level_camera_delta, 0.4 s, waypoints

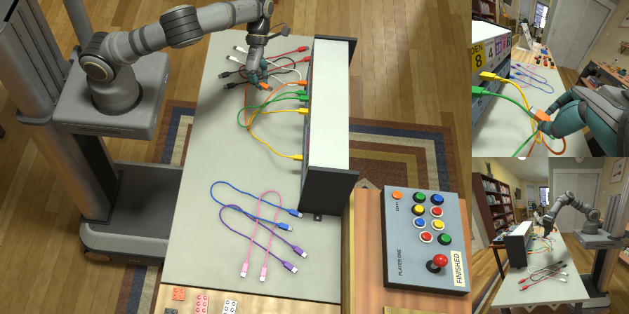R 82 1088 907, 34 91 -25, -58 0 -81, 5, tips 13 26 104, 13 50 106, 6 37 56. Base. Camera 1262, 0 86 52, 100 0 0

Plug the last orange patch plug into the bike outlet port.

R551481541500449501495t500505499i500495499m500500500 B500500500
